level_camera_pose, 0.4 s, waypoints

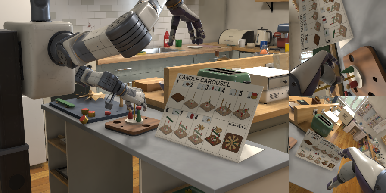R 137 128 1395, 0 100 0, 80 0 60, 96, tips 15 -12 123, 21 106 124, 4 106 125, -13 107 122, -28 104 102. L -32 460 1722, 12 67 73, -98 -4 19, 26, tips 15 -18 125, 15 -77 126, 6 -43 77, -10 -40 66, -22 -39 60. Base. Camera 563, 0 23 97, 100 0 0
R534532599500600500580500560096t500500500i500500500m500500500r500500500l500500500 L492615680512567573402496519026t500500500i500500500m500500500r500500500l500500500 B500500500

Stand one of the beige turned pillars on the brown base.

L492615681513568572402497520096t500530498i507472498m500440548
